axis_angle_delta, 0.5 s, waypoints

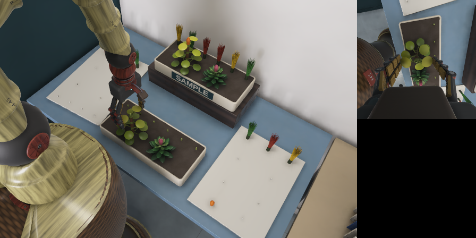R 380 48 179, 0 0 -100, 99 -10 0, 93. Base. Camera -54 -436 1053, 48 32 -82, 58 -81 3

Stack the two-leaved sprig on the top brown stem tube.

position: 0.0 0.0 -0.1; gripper: 10.8
